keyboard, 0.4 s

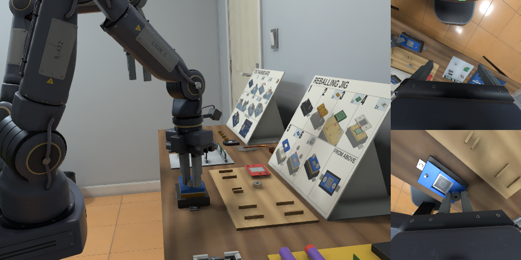R -26 290 864, 0 100 0, 73 0 -68, 23. L -165 55 1131, 0 100 0, -48 0 88, 110. Camera 349, -1 19 98, 100 6 0

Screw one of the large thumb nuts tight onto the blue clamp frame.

R> e9 z15
